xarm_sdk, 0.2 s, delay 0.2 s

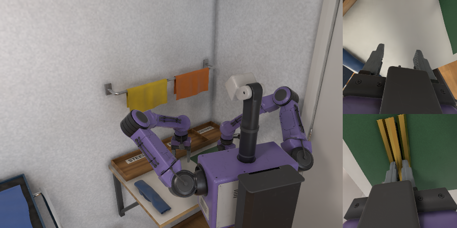R 460 -119 27, 0 0 -100, 94 33 0, 13. L 442 140 111, 1 0 -100, -42 -91 -1, 65. Base. Camera -752 485 1001, 87 -22 -45, -26 -97 -3
right.set_servo_cartesian([459.7, -119.3, 27.5, 180.0, 0.1, 109.6])
right.set_gripper_position(113)
left.set_servo_cartesian([442.3, 140.2, 111.2, -179.6, -0.3, -25.0])
left.set_gripper_position(583)
base.move(0.0, 0.0, 0.0)

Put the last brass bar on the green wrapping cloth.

right.set_servo_cartesian([459.4, -118.4, 27.3, 180.0, 0.1, 109.5])
right.set_gripper_position(249)
left.set_servo_cartesian([442.2, 140.2, 111.2, -179.6, -0.3, -25.0])
base.move(0.2, 0.0, 0.0)
